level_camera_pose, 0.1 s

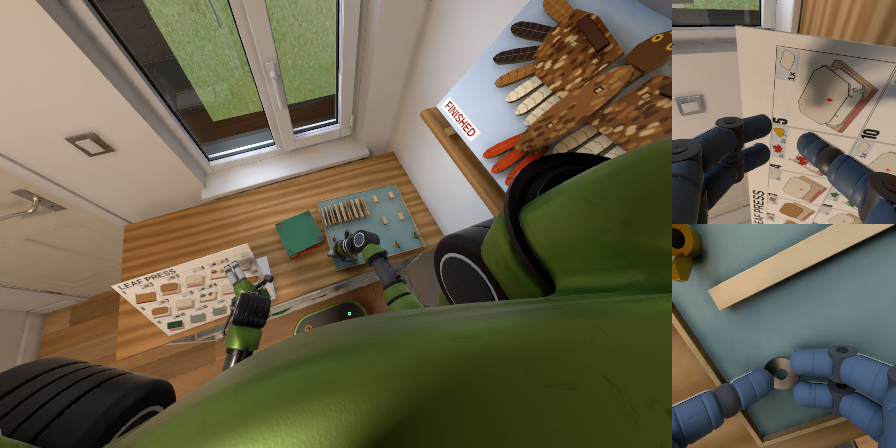R 30 962 292, -3 100 1, 100 3 -7, 10, tips 0 -15 129, 12 12 131, -12 12 131. L -327 721 177, -60 37 71, 13 92 -37, 18, tips 0 18 146, 12 -17 146, -12 -17 147. Base. Head -20 64. Camera 1771, 0 90 43, 100 0 0
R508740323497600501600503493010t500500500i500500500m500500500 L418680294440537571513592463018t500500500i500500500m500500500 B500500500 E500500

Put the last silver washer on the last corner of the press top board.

R507734323497600500600503495000t500503499i500497499m500497499 Lt500499499i500501500
